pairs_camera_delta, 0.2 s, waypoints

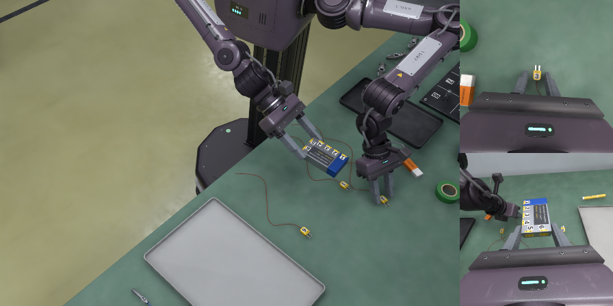R 188 -17 1182, 66 75 6, -63 59 -51, 60. L 397 110 1279, 23 89 39, -87 37 -34, 33. Camera 1059, 2 -64 -77

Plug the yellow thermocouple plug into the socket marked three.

R: position x=+0 y=+0 z=+0 rotation rx=-0.1 ry=+0.1 rz=-0.1 grip=-21 | L: position x=-1 y=+0 z=+0 rotation rx=-0.1 ry=+0.0 rz=+0.0 grip=-33
